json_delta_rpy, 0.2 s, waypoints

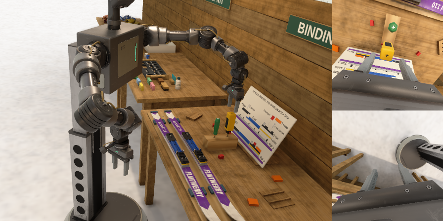R 282 -340 953, 0 0 -100, -95 31 0, 58. L 644 306 1081, -1 0 -100, -61 79 0, 68. Base. Camera 840 -1385 1836, -30 85 -44, 93 37 8

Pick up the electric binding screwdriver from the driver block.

{"right": {"position": {"x": -0.2, "y": 0.1, "z": -0.6}, "rotation": {"roll": 0.1, "pitch": -0.1, "yaw": -0.9}}, "left": {"position": {"x": -0.9, "y": 0.4, "z": -0.4}, "rotation": {"roll": 0.1, "pitch": -0.1, "yaw": 0.1}}, "base": {"forward": 0.1, "left": 0.0, "turn_left": 0.0}}
